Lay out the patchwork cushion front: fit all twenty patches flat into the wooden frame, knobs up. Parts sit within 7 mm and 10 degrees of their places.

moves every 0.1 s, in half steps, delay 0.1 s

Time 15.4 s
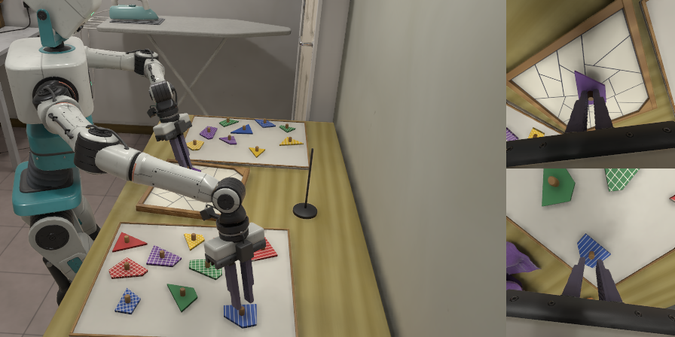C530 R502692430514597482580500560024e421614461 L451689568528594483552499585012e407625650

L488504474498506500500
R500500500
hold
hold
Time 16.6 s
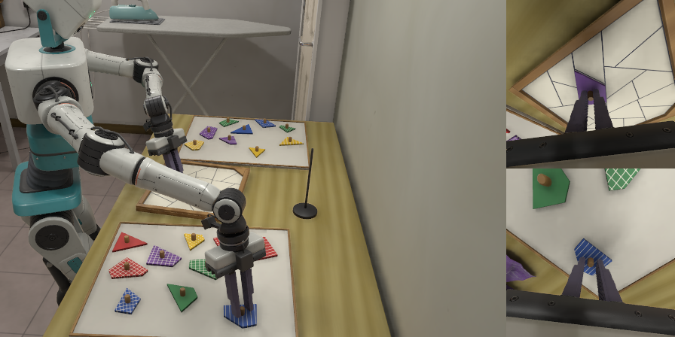C530 R502699430514597482581500559024e423615462 L448698561527594480557501582012e407631645

hold
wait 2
R500500500500500500477 L500502500500500500512
hold
hold
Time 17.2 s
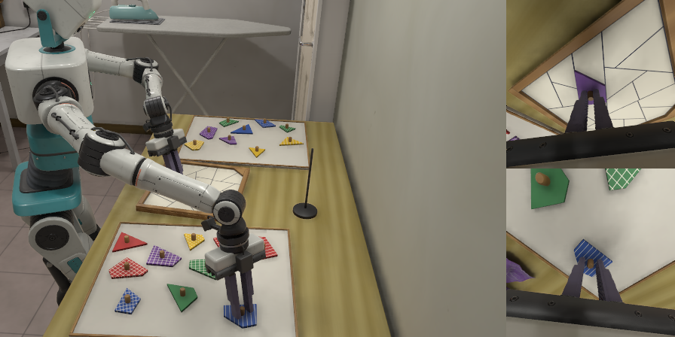C530 R502700430514597482581500559024e423616462 L447699561527594481557500582012e407631646

hold
hold
hold
R498492500 L500490500
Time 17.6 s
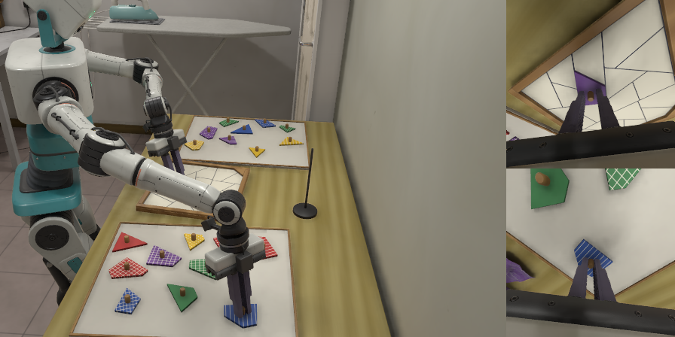C530 R502700430514597482581500559012e423616462 L447699561527594481557500582024e407631646

R498476500 L500476500
R499458506500502500500 L501464506
R496446521500506502500 L503454514
R491452543500514502500 L504458530502500502500
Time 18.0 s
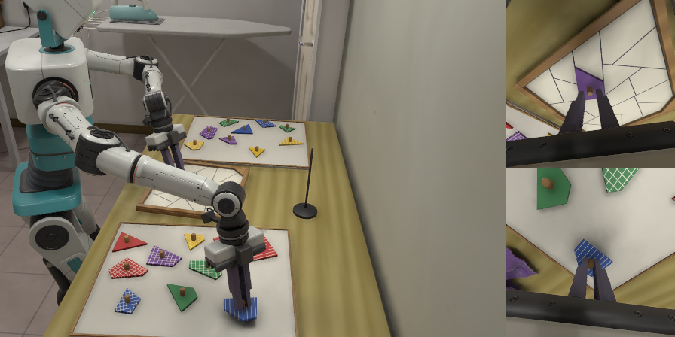C530 R502694431513597482581500558012e421614461 L448693561527594480557501582024e407629646

R484472569500524500500 L506474548503500503500
R478488597500532500500 L509490568505498505500e492486547
R474496616500540500500 L512498581506498507500e488488556
R471500627500544502500 L513500589504498507500e484494559
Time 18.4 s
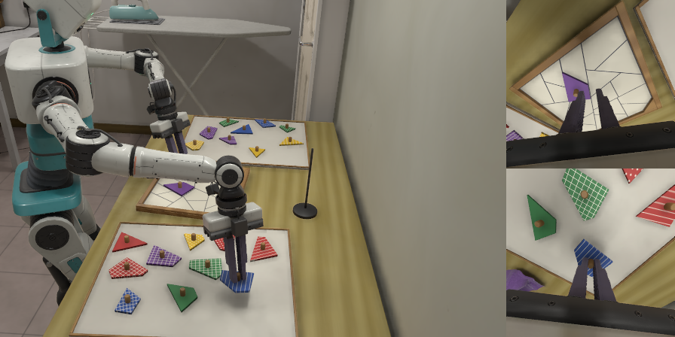C530 R498688449510597479591500541012e417613458 L449688573525595483557500582024e406625654

R469502632502544502500 L512500592504498507500e482496557
R471500631502542500500 L512500592506498507500e479492556
R469500632502544502500 L512502592506498507500
R469502632502544502500 L512502592506498507500
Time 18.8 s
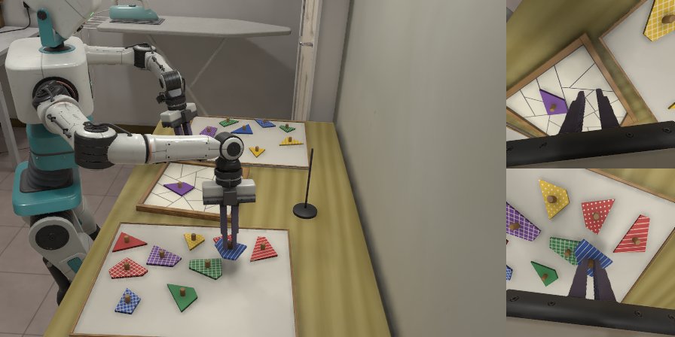C530 R491688477503597477600499510012e421611461 L452688594520597487556500583024e402624667

R469502632500544502500e549482545 L512502592506498507500
R469500632500544500500e553478554 L514500591506500507500
R472500633502544500500e552482558 L514500591506500507500
R471500631502544500500e551486565 L512500592506498507500
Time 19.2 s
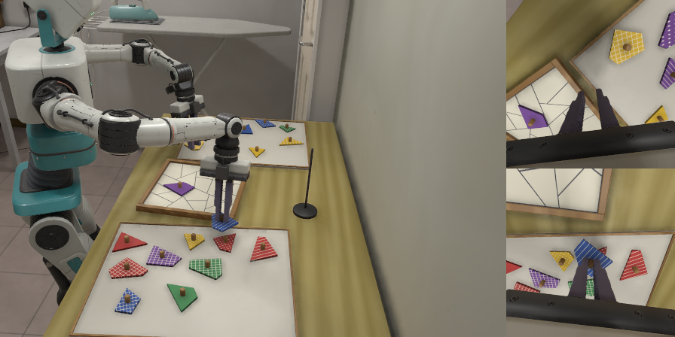C530 R485688506495597477597499477012e431607471 L455688614515598490555500583024e397623677

R469502632502544500500e548490567 L511500590506498507500
R471500631502544500500e545488574 L511500590504498507500
R471500631502544502500 L514500591504498507500
R472500633502544500500 L512500592506498507500
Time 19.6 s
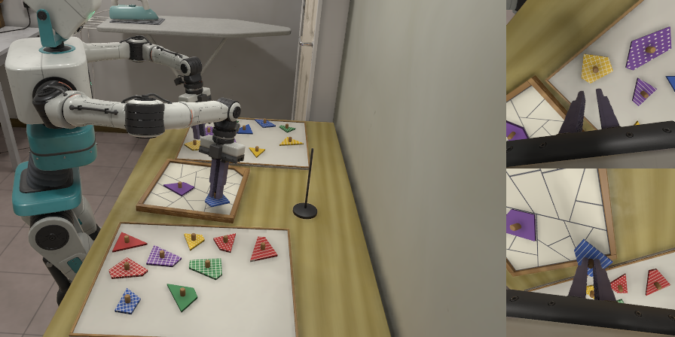C530 R478688534488597480585500447012e442604486 L457688634509599493554501584024e392622684

R472500633502544500500 L512500592505498505500
R471502631500544500500 L512502592505498505500
R471504631500544500500 L513508589506498507500
R474508622502540500500e515502589 L512512583506498507500e497494503
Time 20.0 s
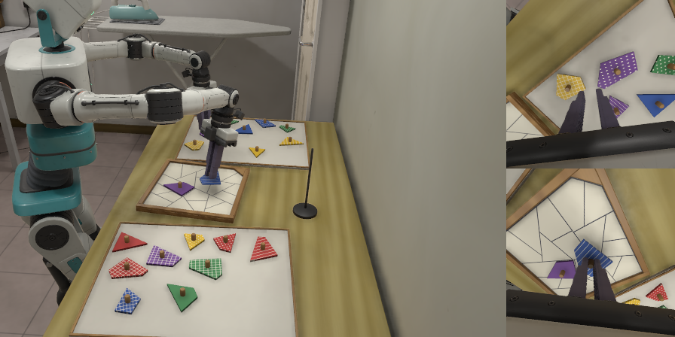C530 R471688564482597485563499422012e450605506 L460689654505600497553500585024e389621688

R478510607502536500500 L510516574505498505500
R484510583502528498500 L509514558505498503500
R490510556502518498500 L504514538
R496506528502510500500 L502508520
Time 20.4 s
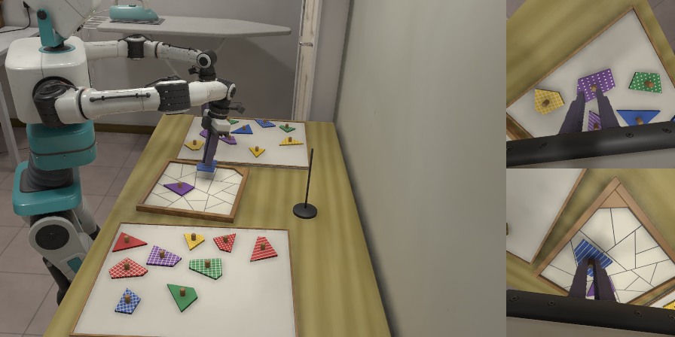C530 R467690585480597490542499409012e452606524 L462692668501600499552500586024e389621688

R498502509
hold
hold
hold
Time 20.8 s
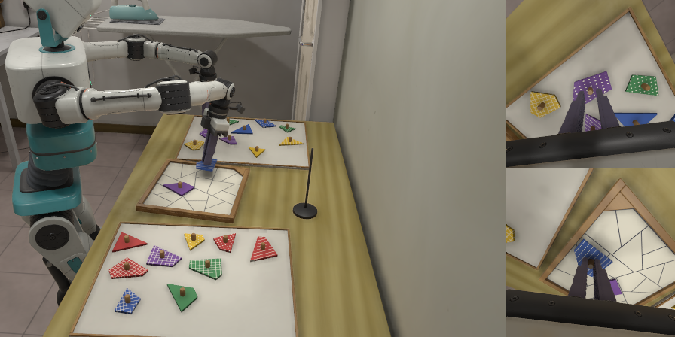C530 R466691587479597491539500408012e452607526 L462693670501600500552500586024e388622688

R500520500 L500514500500500502500
R500538500 L500526498
R500538500 L500534498
R500524500 L500530500
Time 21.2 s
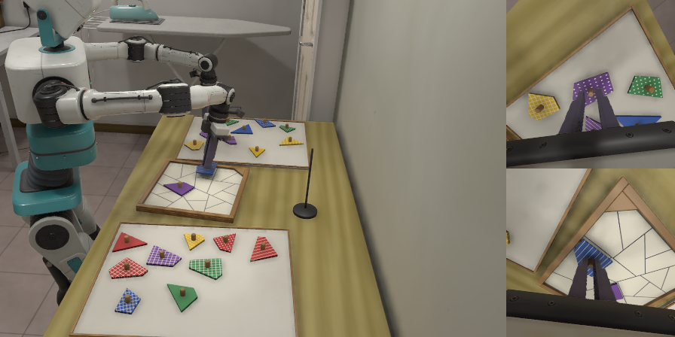C530 R466696587479597491540500408012e452609527 L462696670500600500552500586024e389623688

R500514500 L500522500
R500508502 L500514500
R500504502 L502508500
hold
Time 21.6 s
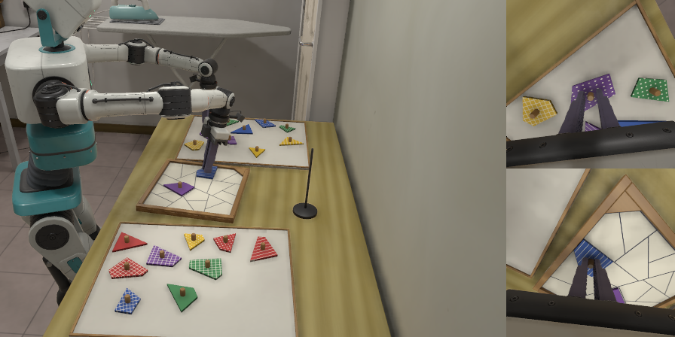C530 R467699587479597491540500408012e452611527 L462701670500600500552500586024e389626687

hold
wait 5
R498502500500500500512 L500498500500502500476
hold
L500500500
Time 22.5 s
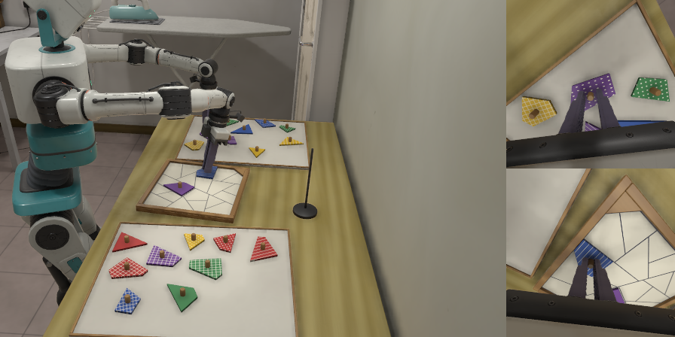C530 R467699587479597491540500408012e452611527 L462701670500600500552500585024e389626687

hold
hold
hold
R502490500 L500492500
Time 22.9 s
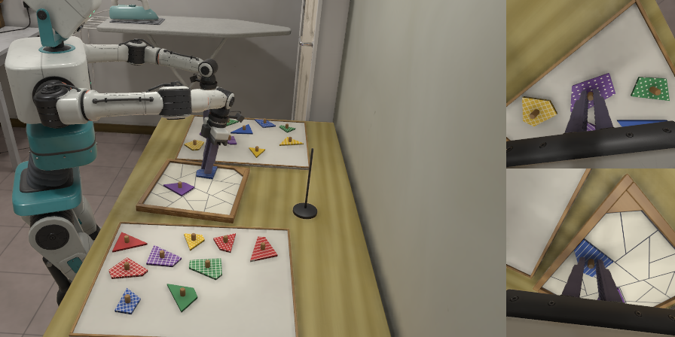C530 R466699588479597491540500408024e452611527 L462701670500600500553500585012e389626687

R502476500 L500476500
R503462493 L499458494500498500500
R508454482 L495448487
R518458461502500498500 L489454470500498500500e501472504
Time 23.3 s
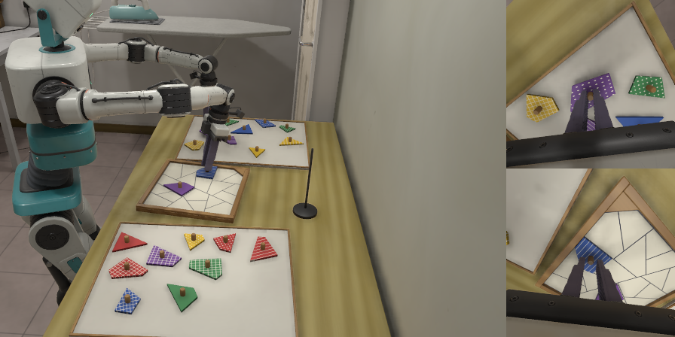C530 R467695587479597491540500408024e452609526 L462696669500600500552500585012e389624687

R529474438501500496500 L485470450500496500500
R540488413501502496500 L479486431500494500500
R549496397503502495500 L476496417498494500500
R553502388503502493500e484496418 L472500410498494502500
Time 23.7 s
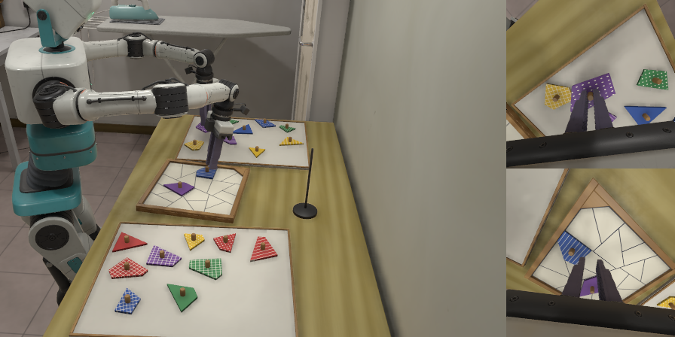C530 R473688574482598492539500408024e451605514 L459689659501600500549499587012e389620688

R555502386503500493500e479494423 L472502408500494502500
R555500386503500493500 L472502408500494500500
R555500386503502493500 L472500408498494500500
R555500386501502494500 L474500408498492500500
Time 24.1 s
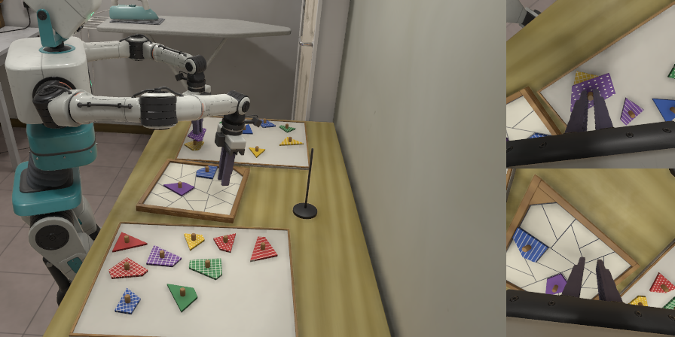C530 R485688549487599495539501408024e447605496 L453689639500600501545499589012e392621684

R557500385500502492500 L474500408500492500500e526500461
R555502388502500491500 L472500408500494500500e526496460
R555502386502500491500 L472500408498494500500e527496455
R555504386501502494500 L474502408498494500500e526502451
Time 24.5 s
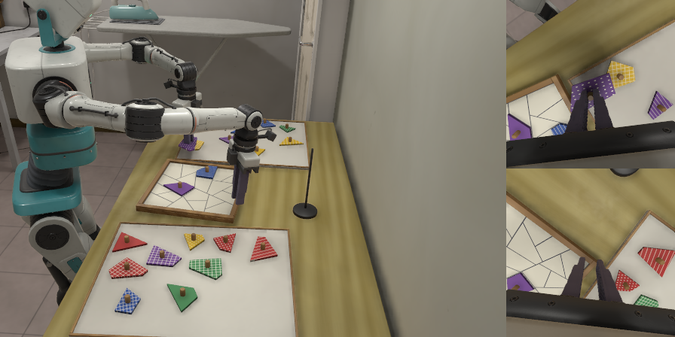C530 R497688524492600497538501407024e441607484 L447689619500600501540499592012e398621676

R555506388501502494500 L474504408498494500500
R551510395503500493500 L475508413500494502500
R545514406503500493500 L477510425500494500500
R536516429501502494500 L484510444498496500500
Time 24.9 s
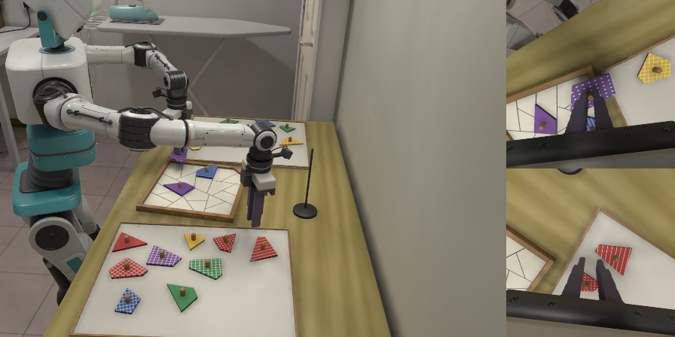C530 R509690500497600500537501407024e439610481 L441690599500600501536500593012e404622664

R523512456 L488510464498498500500
R514506479499500496500 L494506481
L498502492
R502500498
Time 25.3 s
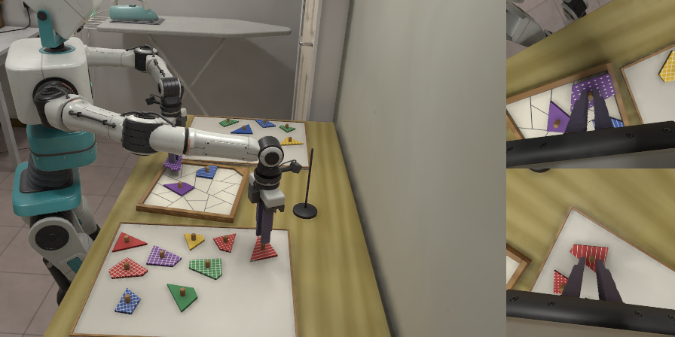C530 R514692489499600501536501407024e441613482 L438692590500600500534500594012e406623657

hold
hold
hold
R500514500 L500520500
R500526502 L500540500
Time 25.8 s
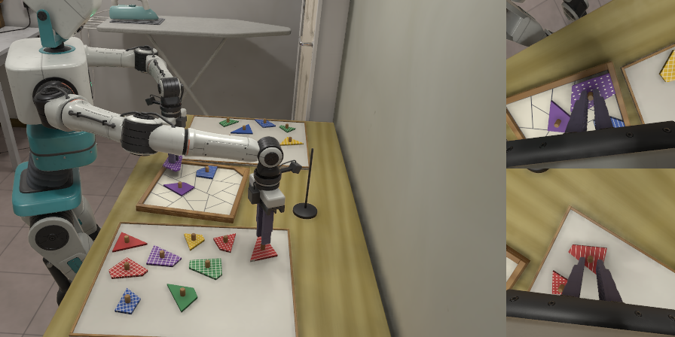C530 R514692488500600500536500407024e440613482 L438692590500600500534500594012e406623657

R500534502 L500538500
R498532500 L500524500
R498524500 L498514502
R500514500 L499506504
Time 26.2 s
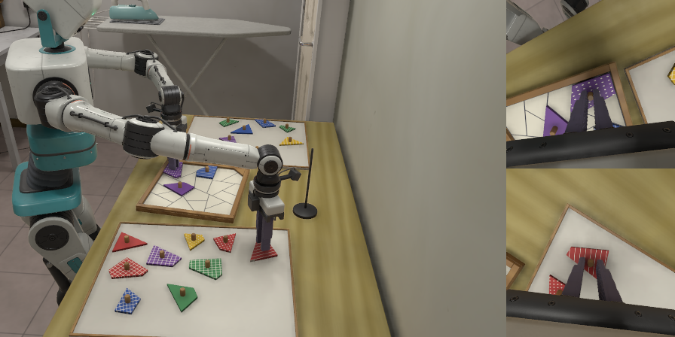C530 R514699488500600500536500407024e441616483 L438699590500600500534500594012e405627657

L499504504
R500502500
hold
hold
R500500500500500500476 L498504502500500500512
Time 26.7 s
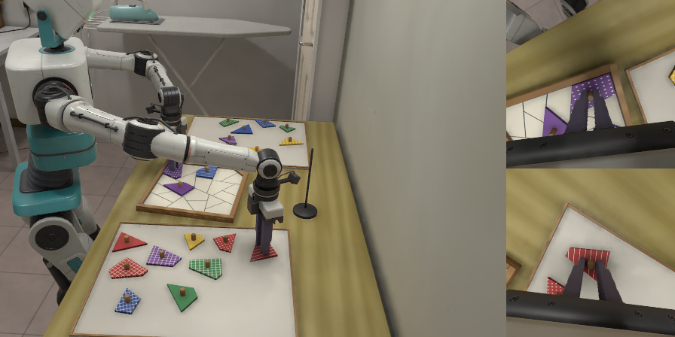C530 R514701488500600500536500407024e441617483 L438699590500600500534500594012e405628657

hold
hold
hold
hold
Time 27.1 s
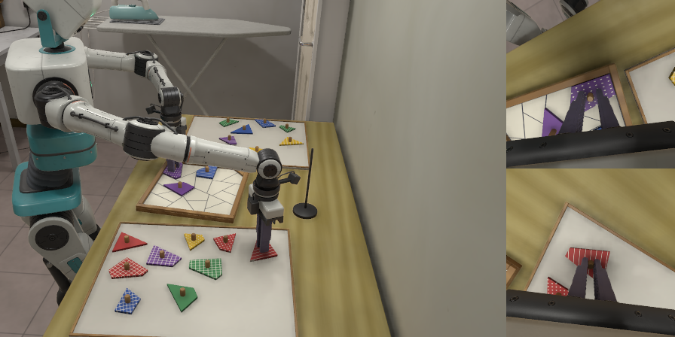C530 R514701488500600500536500407012e441617483 L438700590500600500534500594024e405628658

hold
R500492500 L500490500
R500476500 L500470500
R497458507500494500500e495472495 L499446504
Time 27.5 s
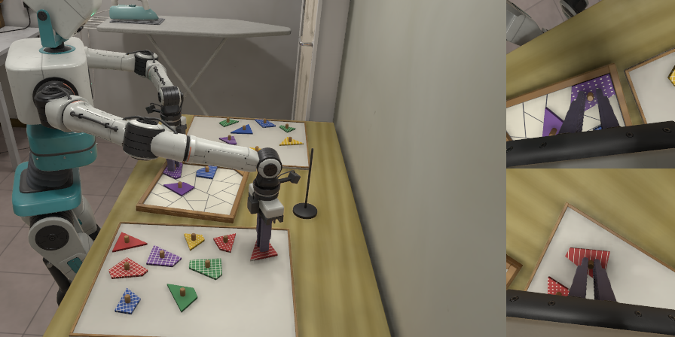C530 R514699488500600500536500407012e441617483 L438698590500600500534500594024e405628658

R492446518500482500500e494470489 L494422510
R482452539500462502500e489476486 L485410518
R469470564500438502500e484478483 L477410527
R460486589500416500500e486482485 L469426537
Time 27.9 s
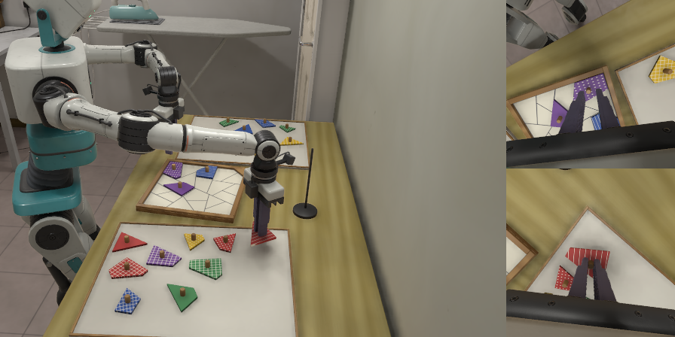C530 R512689495500600500555500417012e439611480 L436681593500600500534500594024e405620661

R450496607500398500500 L463452545
R446500618500388502500 L460476550
R445500621500386502500 L459492554e471490555
R445500621502386502500 L460500552e470496552
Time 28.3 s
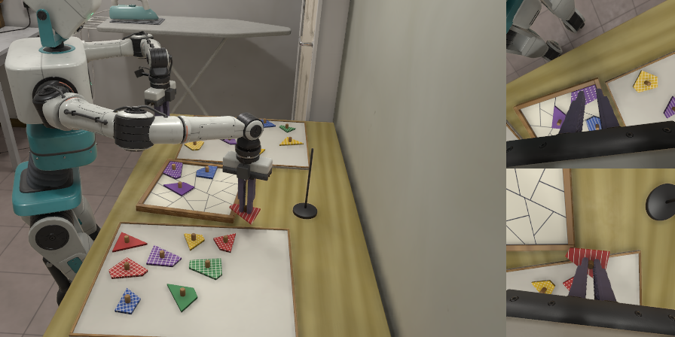C530 R501689518500600499598500480012e438608478 L427672603500600500534500594024e401614671

R444500619502386502500 L460500552
R446502618500386502500e526490543 L458500552
R446504618500384502500 L458500552
R449508612500392502500 L461502547
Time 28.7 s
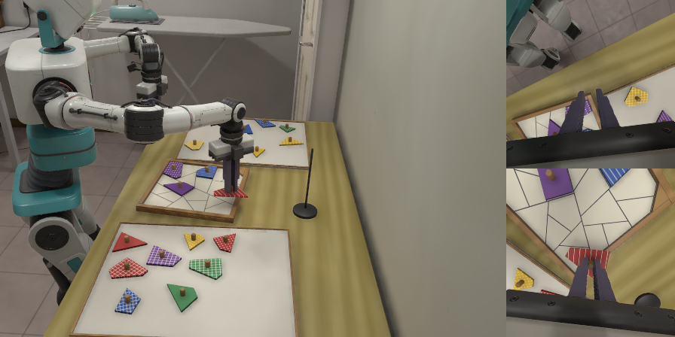C530 R488689544500600499578500562012e442607485 L418672615500600500534500594024e393614683

R454512596502406502500 L468502542
R465510575502428502500 L476500532
R478510548500454500500 L484500520
R489506525500474500500 L490500510
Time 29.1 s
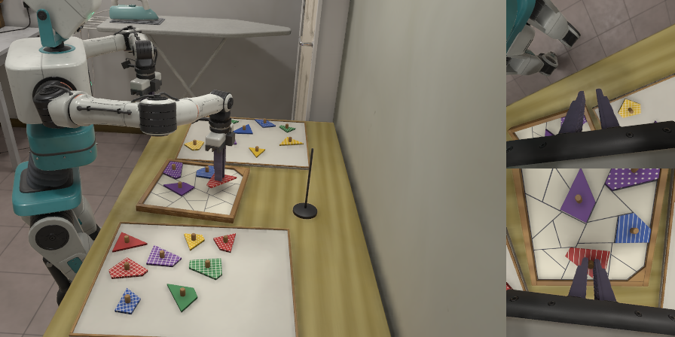C530 R479691563499600499525501597012e447608496 L412672623500600500534500594024e385615692

R496502509502490500500
hold
hold
hold
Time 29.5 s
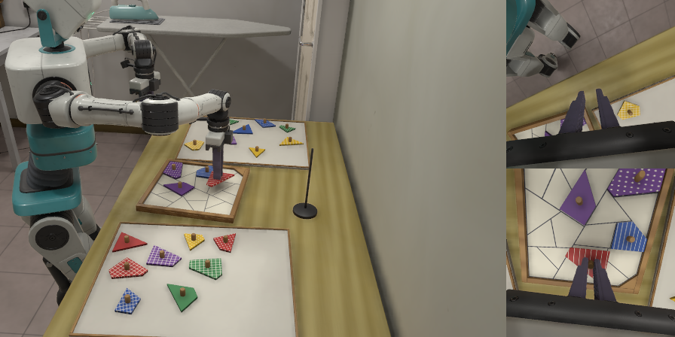C530 R478691565500600500518500598012e448608498 L411672624500600500534500594024e384615693

R500520500
R500540500
R500538500
R500524502
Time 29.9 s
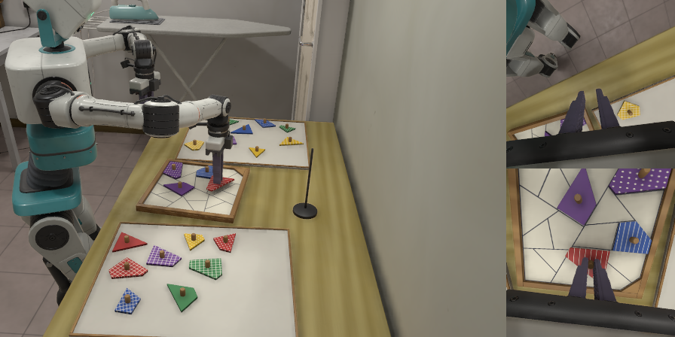C530 R478697565500600500518500598012e448610499 L411672624500600500534500594024e384615693

R500512500
R500508500
hold
hold
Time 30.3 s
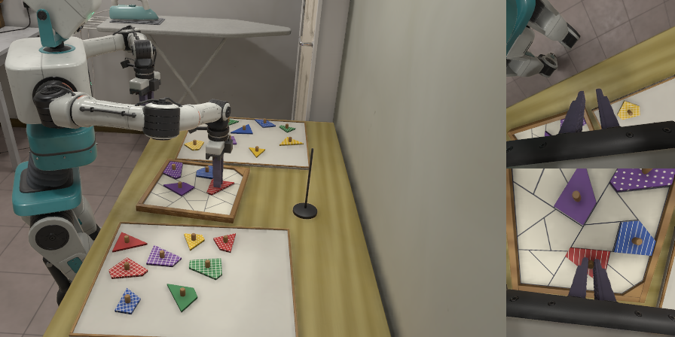C530 R478700566500600500518500598012e449612499 L411672624500600500534500594024e384615693

hold
R500500500500500500512
hold
hold
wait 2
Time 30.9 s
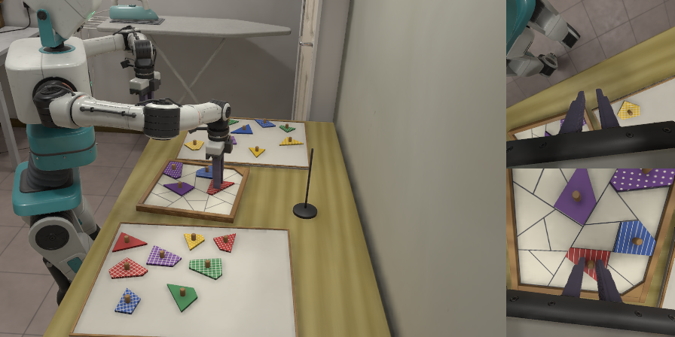C530 R478700566500600500518500598024e449612499 L411672624500600500534500594024e384615693

hold
R500490500e501490504
R500472500e498478498
R499446494e493474487
R492422481e489470476
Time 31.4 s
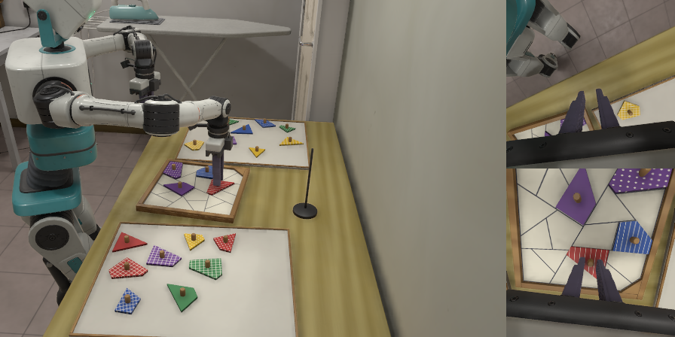C530 R478695565500600500518500598024e448610499 L411672624500600500534500594024e384615693

R483410461e478466456
R472410437e465470434
R460428412e451482415
R452452394e438498403
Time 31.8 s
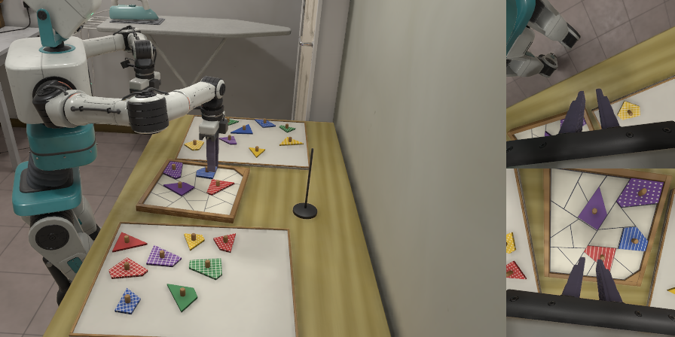C530 R474676555501600500518500598024e443603489 L411672624500600500534500594024e384615693

R448476382e424514398
R447492381
R445502381
R445502381
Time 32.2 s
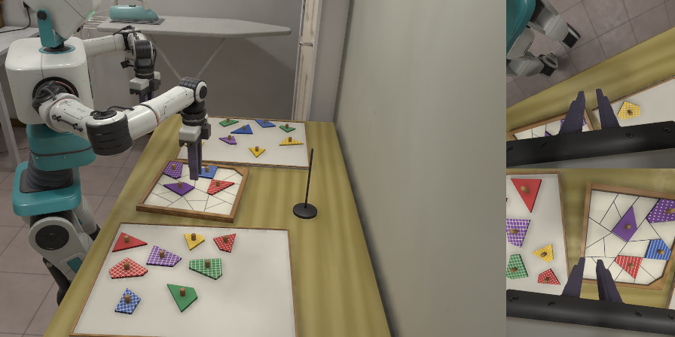C530 R463672530501600501518499598024e427606467 L411672624500600500534500594024e384615693

R451502388
R456502401
R467502423
R479502449
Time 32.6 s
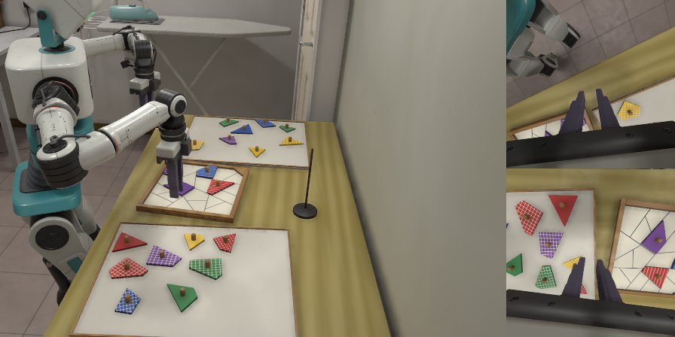C530 R452672507501600501518499598024e405617452 L411672624500600500534500594024e384615693

R488500472
hold
hold
hold
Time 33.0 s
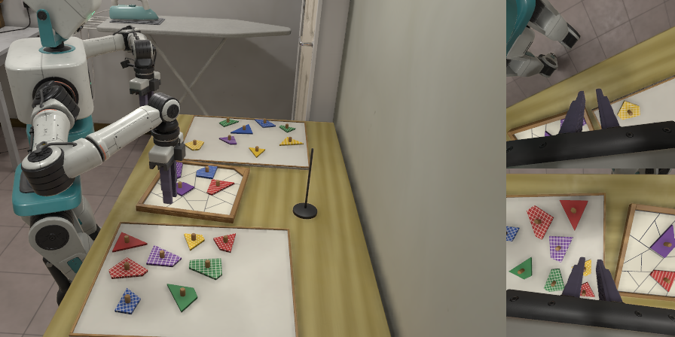C530 R450672502500600500518500598024e398620450 L411672624500600500534500594024e384615693

hold
B499500499
B499500491
B500500477
R500502498 B501500461
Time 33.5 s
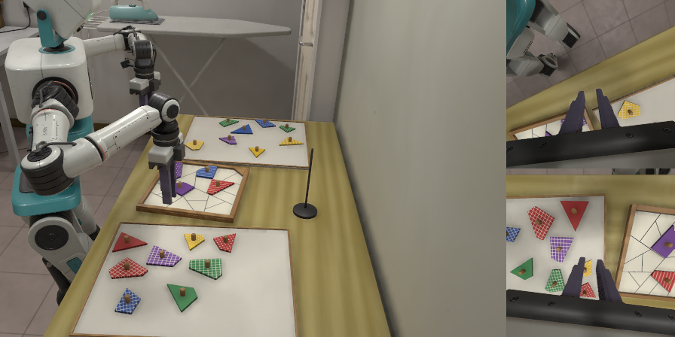C530 R449672501500600500519500598024e397620449 L411672623500600500535500594024e385615692

B500500448
R500500498 B500500438
L500500498 B500500432
R500500498 B500500431
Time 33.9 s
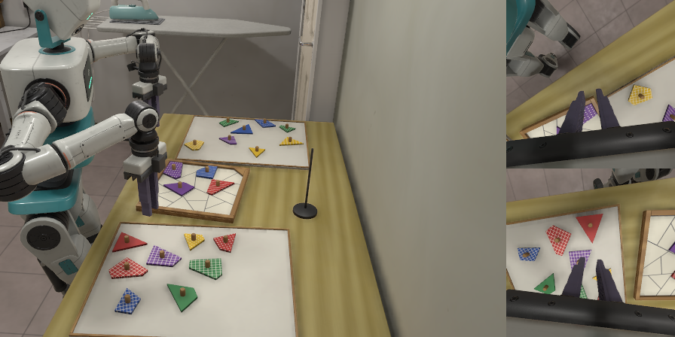C530 R437672486500600500534500594024e378620442 L418672612500600500548500588024e402615685

B500500435
B500500443
B500500454
R500500502 L500500502 B500500469
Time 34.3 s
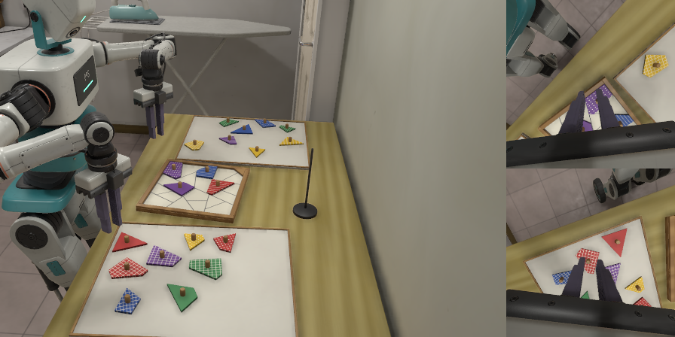C530 R418672468500600500552500586024e351620438 L423672596500600500565500576024e423615670

B500500485
R503500503
L500500502
hold
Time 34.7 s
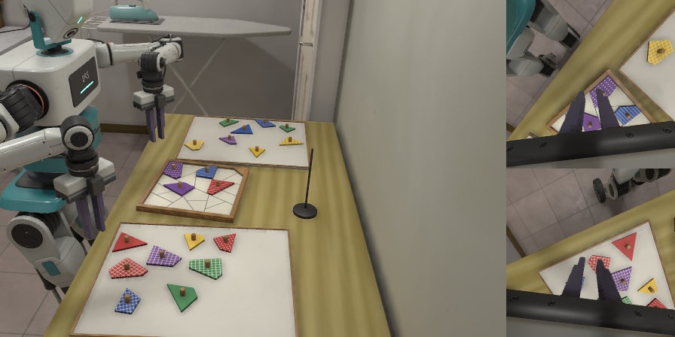C530 R411672464500600500557500582024e343620437 L425672591500600500569500572024e428615665

hold
R507500503 L508500510500504500500
R514500509 L520500524500508500500
R529500518 L538500545500514500500
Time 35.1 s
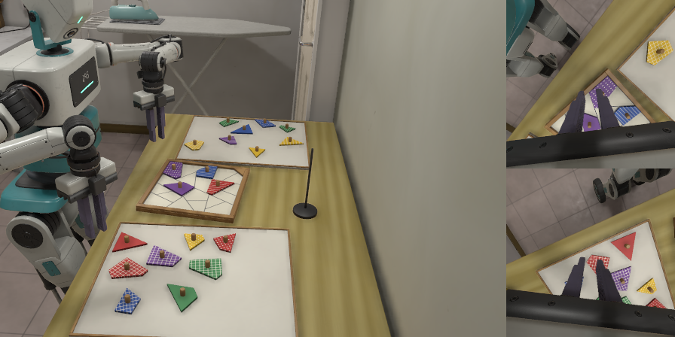C530 R412672465500600500556500583024e344620437 L425672592500600500570500572024e427615667

R540500524 L555500564500520500500
R552500530500498500500 L571500583500526500500
R559500534 L580500595500530500500
R563500537 L585500600500534500500
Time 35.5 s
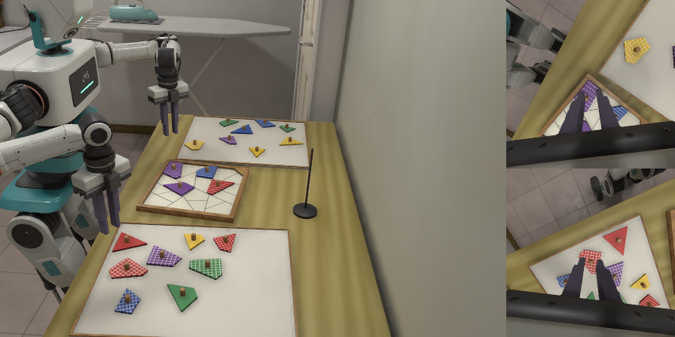C530 R420672470500600500556500583024e354615437 L437672605500600500579501561024e421617678

R563500535 L585500600502534498500
R563500535 L585502600502534498500
R563504535500498498500 L585504600502534498500e478496523
R563514535 L585514600502534498500e485496516
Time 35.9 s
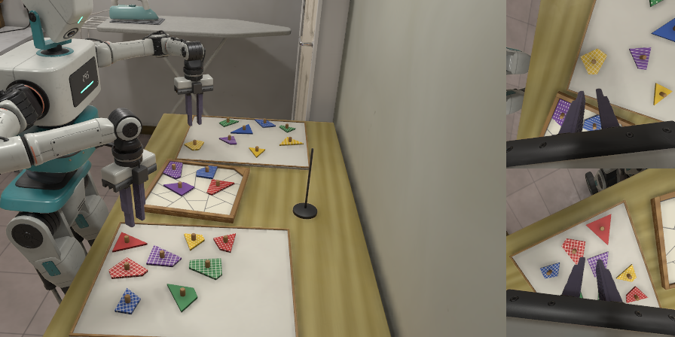C530 R434672478499600500556500583024e370609439 L455672628499600500592501539024e413618688

R563526535e565482527 L585524598502532498500e491502506
R563536535 L587534598502532498500e502510498
R563540537 L587542600502534498500e510510490
R562548538502498500500 L587548598500534498500
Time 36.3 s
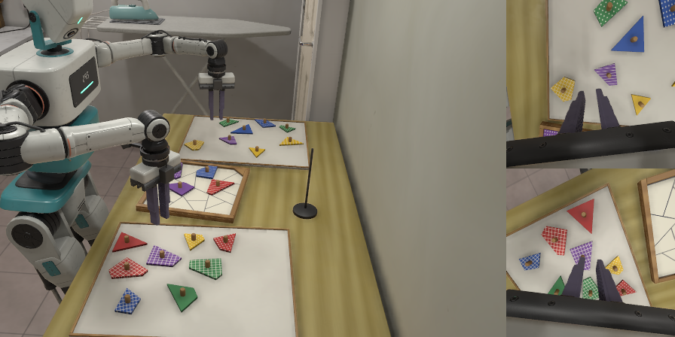C530 R448677486500600500555501583024e385605445 L473677650499600500599501516024e411618690

R561550536 L587550596502534498500
R556546531 L578548585502530498500
R546540525 L565542572502524498500
R532528517500498498500 L546530549501518496500
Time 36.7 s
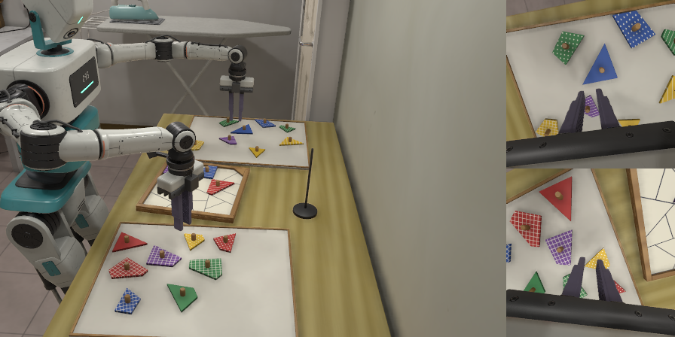C530 R461688493499600500554500584024e399608454 L491687671499600499600501492024e418621683

R519518510 L530518526503512495500
R507508505 L517508511503506497500
hold
R502500500
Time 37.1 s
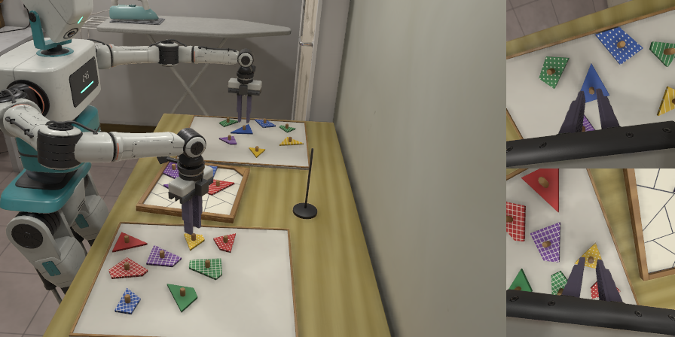C530 R466692496499600500554500584024e403610457 L498692678500600500598500482024e423623675

hold
R500502500
R500512500
R500524500
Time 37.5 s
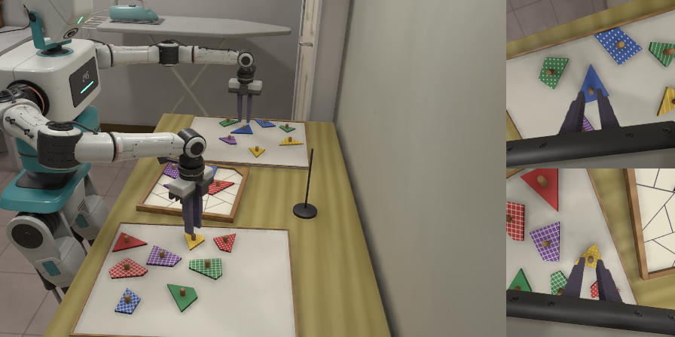C530 R466692496500600500554500584024e403610457 L498692678500600500598500482024e423623675

R502530500
R500532498
R500524500
R500514500
